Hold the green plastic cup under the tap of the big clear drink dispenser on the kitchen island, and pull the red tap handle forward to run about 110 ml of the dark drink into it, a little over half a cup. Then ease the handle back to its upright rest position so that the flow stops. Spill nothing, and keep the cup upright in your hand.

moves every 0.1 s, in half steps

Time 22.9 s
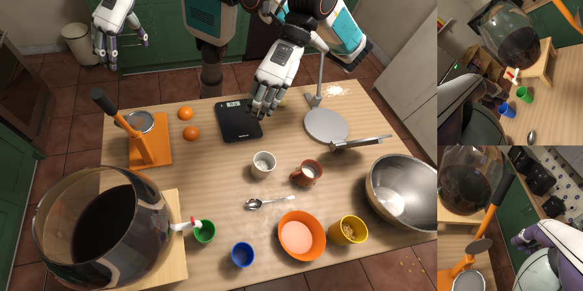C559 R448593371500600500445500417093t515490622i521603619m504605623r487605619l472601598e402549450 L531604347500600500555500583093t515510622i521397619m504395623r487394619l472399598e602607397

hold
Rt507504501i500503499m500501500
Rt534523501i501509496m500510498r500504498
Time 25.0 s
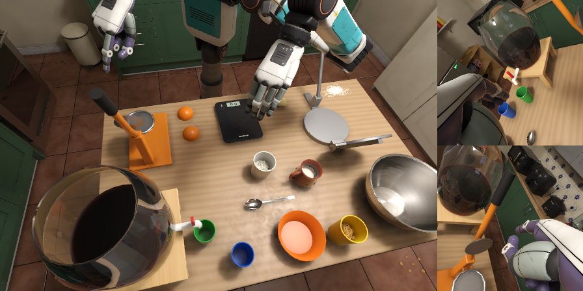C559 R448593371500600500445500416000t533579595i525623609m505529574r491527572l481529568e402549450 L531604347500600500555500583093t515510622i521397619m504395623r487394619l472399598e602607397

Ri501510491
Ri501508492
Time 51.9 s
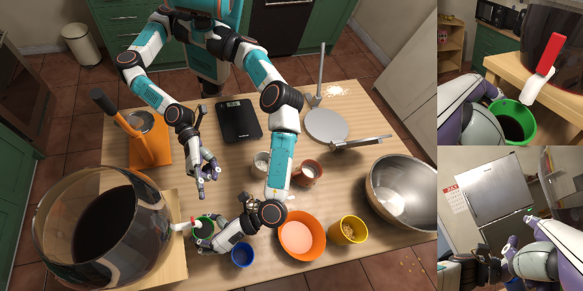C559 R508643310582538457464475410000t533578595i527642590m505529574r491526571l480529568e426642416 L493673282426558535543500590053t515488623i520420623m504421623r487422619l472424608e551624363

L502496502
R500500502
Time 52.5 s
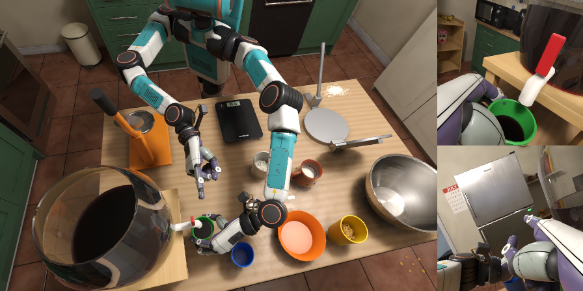C559 R508643310582538456464475410000t533578595i527642590m505529574r491526571l480529568e426643416 L493673281426558535543500590053t515488623i520420623m504421623r487422619l472424608e551625363

hold
hold
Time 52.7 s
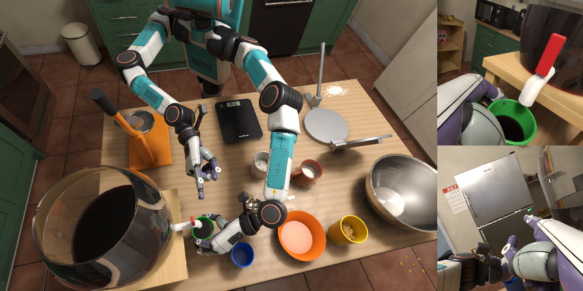C559 R508643310582538456464475410000t533578595i527642590m505529574r491526571l480529568e426643416 L493673281426558535543500590053t515488623i520420623m504421623r487422619l472424608e551625363

hold
hold
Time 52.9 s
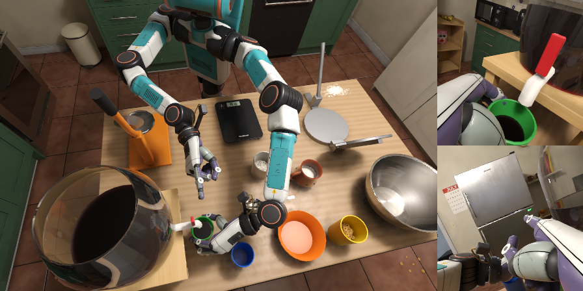C559 R508643310582538456464475410000t533578595i527642590m505529574r491526571l480529568e426642416 L492673281426558535543500590053t515488623i520420623m504421623r487422619l472424608e551625363

hold
hold
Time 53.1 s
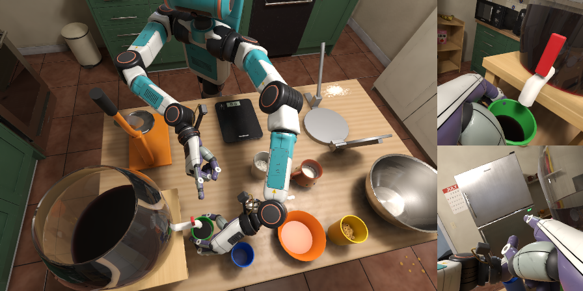C559 R508643310582538456464475410000t533578595i527642590m505529574r491526571l480529568e426642416 L492673281426558535543500590053t515488623i520420623m504421623r487422619l472424608e551625363

hold
hold
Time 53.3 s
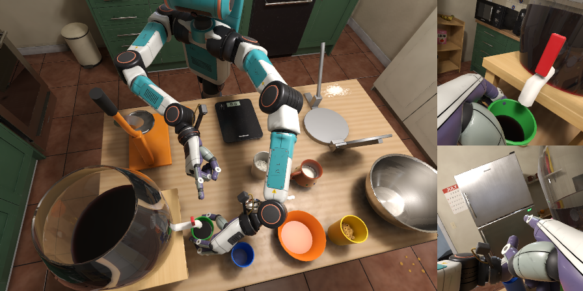C559 R508643310582538456464475410000t533578595i527642590m505529574r491526571l480529568e426642416 L492673281426558535543500590053t515488623i520420623m504421623r487422619l472424608e551625363

hold
hold
hold
hold
hold
hold
hold
hold
hold
hold
R502498502 L502498502
L504500502
R504498502 L504498502
hold
hold
hold
R498498502
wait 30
R502498502 L502496502
hold
R496500500
hold
hold
L500498502
hold
R502498502 L502498502
hold
hold
hold
hold
hold
hold
hold
hold
hold
hold
hold
hold
hold
hold
hold
hold
hold
L502496502
hold
R500500500 L500498500
R502500500 L502498500
hold
hold
hold
hold
R498498502 Li501507500m500503500
hold
hold
hold
hold
R500498502
hold
hold
hold
hold
hold
hold
hold
hold
hold
hold
hold
hold
Lt502489497i499508499r500501500
hold
hold
hold
Lt499491498m500505499r500502500
hold
hold
hold
hold
hold
hold
hold
hold
hold
R500498500 L500498500t498490498i501508500
R498498500 L498498500
R498498502 L498498500
hold
hold
hold
hold
hold
hold
hold
Lt501490498
hold
hold
hold
hold
hold
hold
hold
hold
hold
hold
hold
hold
hold
R504498502
done
